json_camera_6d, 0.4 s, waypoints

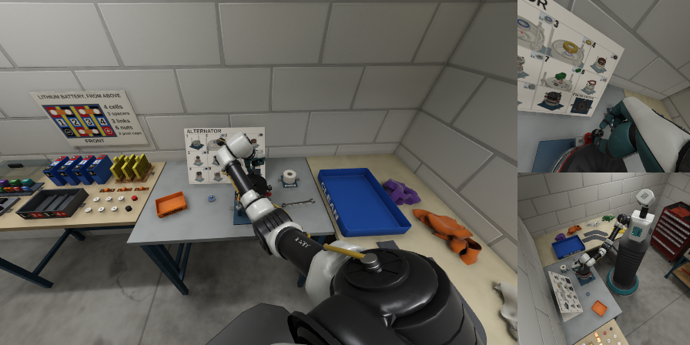R -31 -15 845, -1 75 66, 45 -59 67, 7, tips 15 31 125, 16 62 125, 6 43 71, -10 40 62, -22 40 57. Base. Head -37 41. Camera 733, 0 -75 -66
{"arm": {"position": [-0.031, -0.015, 0.845], "rotation": [-0.892, -0.303, 0.336, 0.453, -0.588, 0.670], "gripper": 0.007, "thumb": [0.015, 0.031, 0.125], "index": [0.016, 0.062, 0.125], "middle": [0.006, 0.043, 0.071], "ring": [-0.010, 0.040, 0.062], "little": [-0.022, 0.040, 0.057]}, "base": [0.000, 0.000, 0.000], "head": [-0.647, 0.722]}

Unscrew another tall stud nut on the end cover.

{"arm": {"position": [-0.032, -0.015, 0.844], "rotation": [-0.755, -0.430, 0.495, 0.655, -0.504, 0.563], "gripper": 0.001, "thumb": [0.015, 0.032, 0.125], "index": [0.017, 0.053, 0.126], "middle": [0.006, 0.043, 0.074], "ring": [-0.010, 0.041, 0.066], "little": [-0.021, 0.039, 0.060]}, "base": [0.000, 0.000, 0.000], "head": [-0.647, 0.721]}
